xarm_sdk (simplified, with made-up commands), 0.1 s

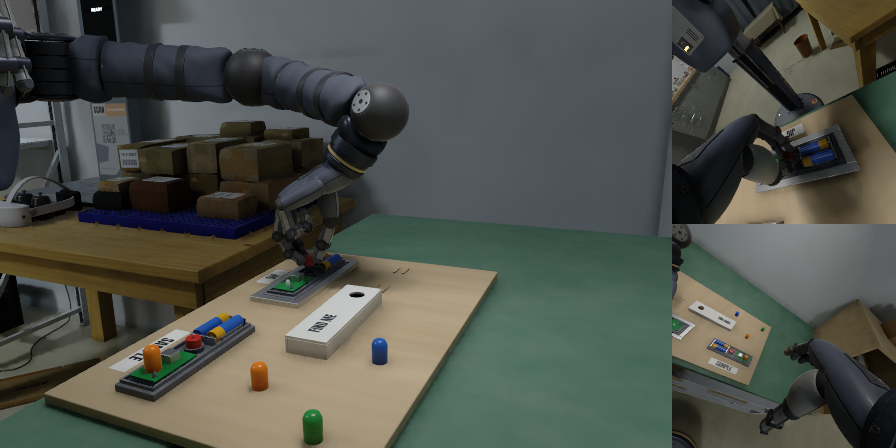R 446 -63 297, 0 0 -100, 100 0 0, 96, tips 15 -12 123, 21 106 124, 4 106 125, -13 107 122, -28 104 102. L 535 290 53, 0 0 -100, 94 35 0, 7, tips 15 -36 124, 24 -58 125, 6 -58 125, -10 -43 56, -22 -42 51. Camera 999 -323 286, -55 80 -24, 83 56 -3
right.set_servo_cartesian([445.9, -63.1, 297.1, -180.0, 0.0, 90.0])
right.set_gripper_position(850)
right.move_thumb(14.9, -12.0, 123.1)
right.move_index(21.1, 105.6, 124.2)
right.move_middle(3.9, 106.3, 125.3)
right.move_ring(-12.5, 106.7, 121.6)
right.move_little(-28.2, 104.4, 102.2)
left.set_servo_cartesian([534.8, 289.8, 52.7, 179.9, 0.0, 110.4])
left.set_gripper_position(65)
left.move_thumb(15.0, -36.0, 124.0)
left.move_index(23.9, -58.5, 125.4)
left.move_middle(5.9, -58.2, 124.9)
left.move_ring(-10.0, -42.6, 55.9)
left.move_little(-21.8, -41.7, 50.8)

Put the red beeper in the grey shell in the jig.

left.set_servo_cartesian([536.9, 290.5, 49.5, 179.9, 0.0, 110.5])
left.set_gripper_position(0)
left.move_thumb(16.2, -48.8, 119.9)
left.move_index(22.2, -52.4, 123.2)
left.move_middle(5.7, -52.5, 122.3)
left.move_ring(-10.5, -42.1, 56.5)
left.move_little(-21.1, -40.9, 51.4)
